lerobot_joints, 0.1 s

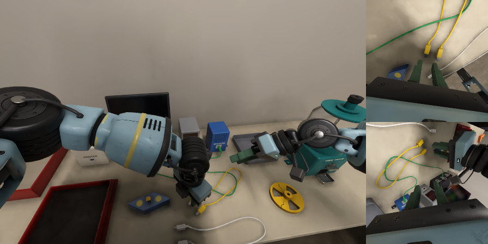R joints 106 74 -98 121 -67 41 -158, 429 -211 172, 21 70 -68, -28 71 64, 33. L joints 115 0 -114 98 -84 66 38, 373 -56 68, -1 0 -100, -83 -55 0, 25. Torso joints 475. Base. Camera 152 -9 558, 78 -8 -62, -10 -99 0
{"right_j1.pos": 106.0, "right_j2.pos": 73.5, "right_j3.pos": -98.3, "right_j4.pos": 121.2, "right_j5.pos": -67.0, "right_j6.pos": 41.5, "right_j7.pos": -158.1, "right_grip.pos": 30, "left_j1.pos": 115.4, "left_j2.pos": 0.2, "left_j3.pos": -113.8, "left_j4.pos": 98.0, "left_j5.pos": -84.2, "left_j6.pos": 65.6, "left_j7.pos": 38.2, "left_grip.pos": 22, "t1.pos": 475.1, "forward.pos": 0.0, "left.pos": 0.0, "turn_left.pos": 0.0}

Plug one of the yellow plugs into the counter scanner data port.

{"right_j1.pos": 106.3, "right_j2.pos": 70.2, "right_j3.pos": -99.9, "right_j4.pos": 114.4, "right_j5.pos": -63.0, "right_j6.pos": 41.7, "right_j7.pos": -163.8, "right_grip.pos": 30, "left_j1.pos": 115.5, "left_j2.pos": 0.3, "left_j3.pos": -113.8, "left_j4.pos": 98.1, "left_j5.pos": -84.3, "left_j6.pos": 65.5, "left_j7.pos": 38.2, "left_grip.pos": 22, "t1.pos": 474.8, "forward.pos": 0.0, "left.pos": -0.1, "turn_left.pos": 0.0}
